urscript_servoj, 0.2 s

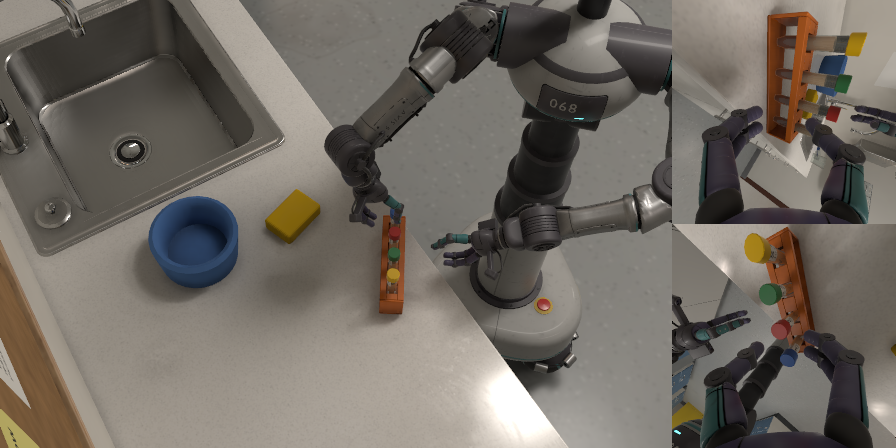R joints 134 0 -35 81 -134 74 -136, 380 -264 141, 5 35 -93, -1 -94 -35, 32, tips 0 -22 96, 8 21 97, -8 21 97. L joints 87 6 75 79 104 15 -17, 378 -158 69, 19 -84 -50, 9 -50 86, 35, tips 0 24 96, 8 -23 97, -8 -23 97. Torso joints 363. Camera 1126 -137 1387, -49 -14 -86, -25 97 -1
servoj([2.3408, 0.0067, -0.6122, 1.4139, -2.3411, 1.2907, -2.3776]) # right
rq_move(155) # right
set_thumb([0.000, -0.022, 0.096]) # right
set_index([0.008, 0.021, 0.097]) # right
set_middle([-0.008, 0.021, 0.097]) # right
servoj([1.5187, 0.0994, 1.3071, 1.3750, 1.8135, 0.2633, -0.2891]) # left
rq_move(148) # left
set_thumb([0.000, 0.024, 0.096]) # left
set_index([0.008, -0.023, 0.097]) # left
set_middle([-0.008, -0.023, 0.097]) # left
set_torso([0.363])

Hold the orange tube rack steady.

servoj([2.3463, -0.1261, -0.6268, 1.4676, -2.3720, 1.2183, -2.3523]) # right
rq_move(154) # right
set_thumb([0.000, -0.023, 0.096]) # right
set_middle([-0.008, 0.022, 0.097]) # right
servoj([1.3325, 0.0578, 1.4352, 1.2536, 1.8464, 0.2447, -0.4971]) # left
set_index([0.008, -0.022, 0.097]) # left
set_middle([-0.008, -0.022, 0.097]) # left
